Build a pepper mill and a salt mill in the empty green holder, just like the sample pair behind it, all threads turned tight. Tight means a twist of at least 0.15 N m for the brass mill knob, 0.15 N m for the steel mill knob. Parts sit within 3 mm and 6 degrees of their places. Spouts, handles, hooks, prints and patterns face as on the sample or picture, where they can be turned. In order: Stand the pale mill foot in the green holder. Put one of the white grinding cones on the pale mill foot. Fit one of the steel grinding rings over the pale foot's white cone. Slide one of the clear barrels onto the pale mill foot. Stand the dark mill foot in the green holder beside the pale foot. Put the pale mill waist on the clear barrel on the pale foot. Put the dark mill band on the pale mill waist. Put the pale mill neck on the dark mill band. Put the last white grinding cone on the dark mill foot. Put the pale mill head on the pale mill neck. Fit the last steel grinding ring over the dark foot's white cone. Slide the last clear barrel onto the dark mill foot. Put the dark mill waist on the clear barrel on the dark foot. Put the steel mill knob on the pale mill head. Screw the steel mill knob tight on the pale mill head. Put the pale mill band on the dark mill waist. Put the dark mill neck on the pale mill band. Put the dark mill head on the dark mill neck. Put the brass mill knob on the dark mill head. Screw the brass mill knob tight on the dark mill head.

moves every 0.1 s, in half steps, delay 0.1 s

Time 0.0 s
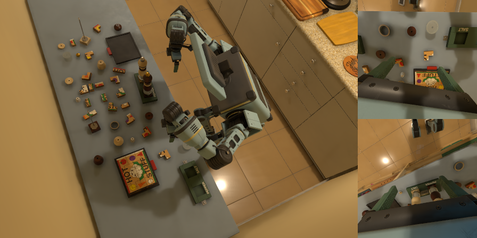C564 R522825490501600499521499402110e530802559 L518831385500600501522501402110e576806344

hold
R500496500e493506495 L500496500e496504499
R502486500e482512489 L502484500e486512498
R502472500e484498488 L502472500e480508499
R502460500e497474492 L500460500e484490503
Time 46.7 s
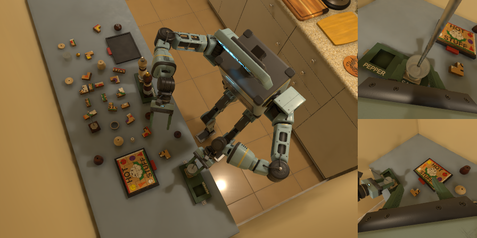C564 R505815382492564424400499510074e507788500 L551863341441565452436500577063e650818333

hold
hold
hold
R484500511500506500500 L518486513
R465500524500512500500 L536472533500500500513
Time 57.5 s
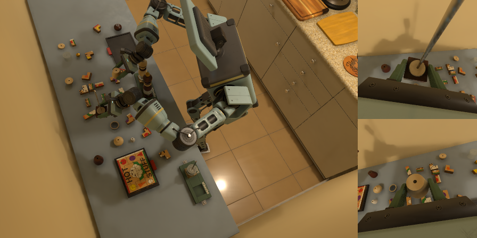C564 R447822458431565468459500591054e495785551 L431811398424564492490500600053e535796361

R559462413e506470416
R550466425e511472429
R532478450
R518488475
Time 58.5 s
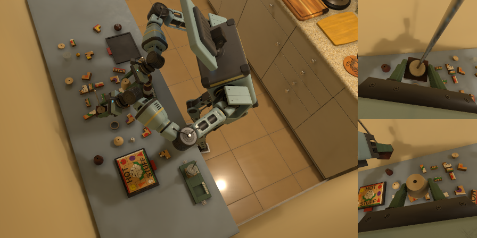C564 R458814440431565468459500591054e497779534 L431811398424564492490500599053e535796361

B499500503
B498500510
R502500500 B497500521
B496501533
B495501544
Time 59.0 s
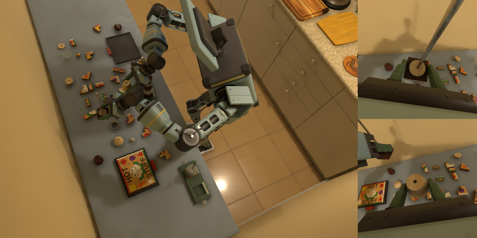C564 R461814435432565465455500589054e495779528 L436811391424564489486500599053e543796357

B493501553
B492500561
B491500567
B490500572
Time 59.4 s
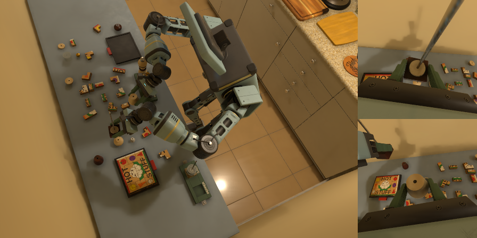C564 R474814412439565455440500580054e492779509 L457811364427564476469500595053e570796350

B490501575
B490501577
B490501577
B490500575
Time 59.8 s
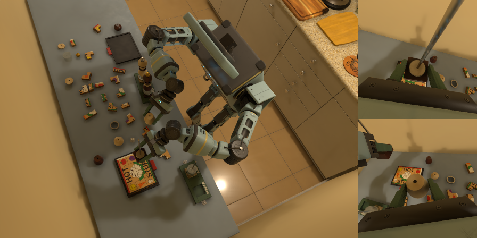C564 R499814385451565442424500564054e493779484 L493811335435564460448500585053e606796347

B490500573
B491500568
B492501561
B493501554
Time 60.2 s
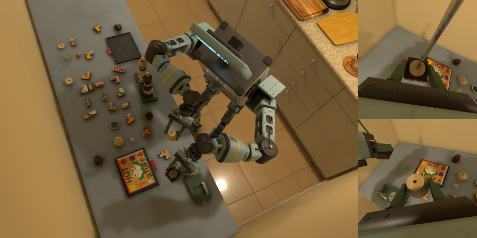C564 R526814367465565433411500546054e499779462 L531811316445564447431500572053e638796352

B494500545
B496500535
B497500524
B498500512
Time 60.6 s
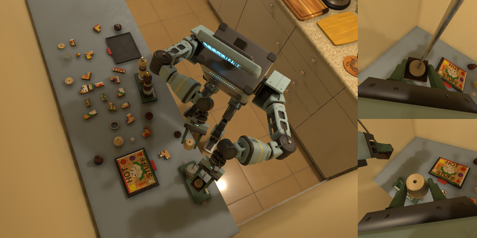C564 R544814359474565429406500535054e504779451 L555811309452564440422500563053e654796357

hold
hold
hold
hold
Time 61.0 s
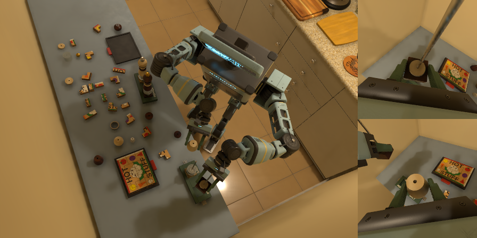C564 R545814358475565428406500534054e504779451 L557811309453564440422500562053e655796357

hold
hold
hold
L505518505500504500500
L514540510500510500500
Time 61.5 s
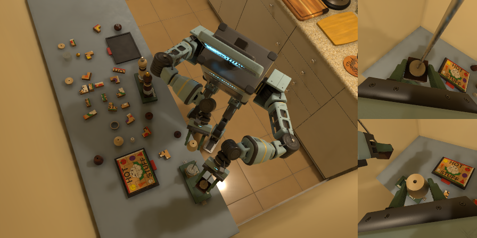C564 R545814358475565428406500534054e504779451 L557811309452564440422500562053e656797357

L523572516500518500500
L530598523500526500500
L537614526500530500500
L539618530502530502500e577550512
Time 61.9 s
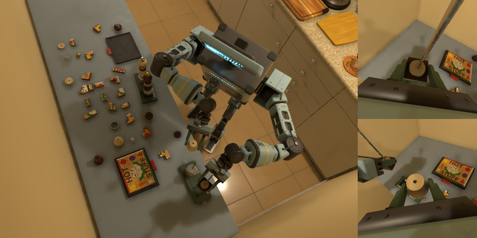C564 R545814358475565428406500534054e504779451 L562829313444564448432501574053e669808357

L537618530502530502500e567542515
L537618530500530500500e558542517
L533600525500526500500e545534515
L526576520500520500500
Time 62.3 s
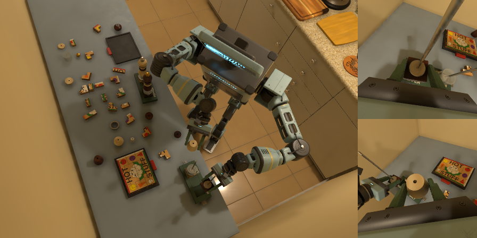C564 R545814358475565428406500534054e504779451 L571854319434564462450500587053e682816361

L516548514500512500500
L507522507500506500500
L502508502
hold
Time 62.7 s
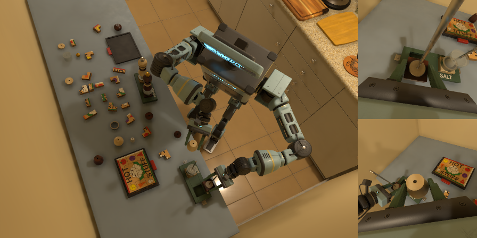C564 R545814358475565428406500534054e504779451 L574864322430564467458500591053e685819362

hold
hold
hold
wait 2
L481504493508500497500
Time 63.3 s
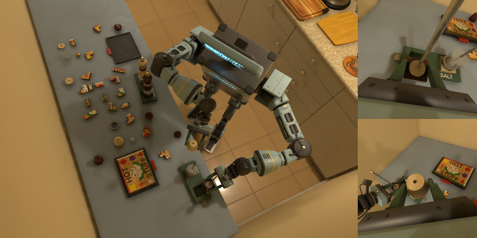C564 R545814358475565428406500534054e504779451 L574864322431564467458500591053e685819362

L463508486515500493500
L455510483517500491500
L457512485515500493500
L470512489510500496500
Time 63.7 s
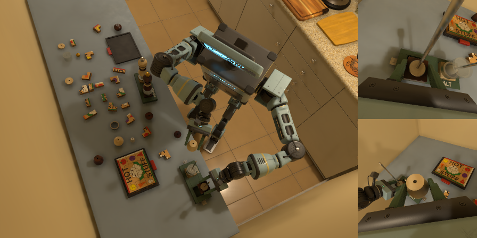C564 R545814358475565428406500534054e504779451 L565866319434571476458492590053e672819358

L487516494
L495516497
L499512496
L503506491
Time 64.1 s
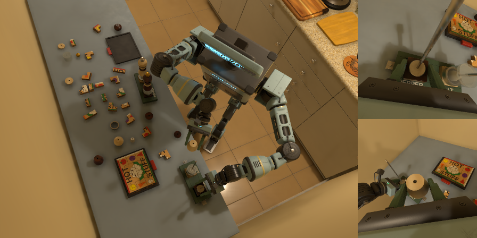C564 R545814358475565428406500534054e504779451 L563869317434572477457491590053e670820358

L504502487
L503502491493500497500
L498504498489500494500
L491504497489500496500
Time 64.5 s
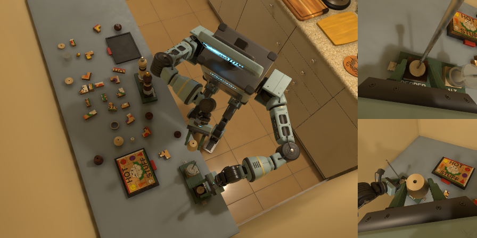C564 R545814358475565428406500534054e504779451 L563870316436572474458495590053e669820358

L485502496491500497500
L488504498
L492506499497500505500e498500500
L496510501494500513500e515508504
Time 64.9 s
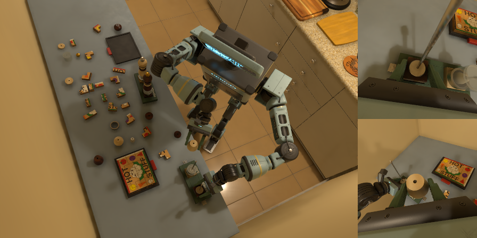C564 R546814358475565428406500534054e505779451 L562870316437572471457499590053e668820358

L500512502493500517500e523516506
L501510504494500515500
L503502504495500509500
hold
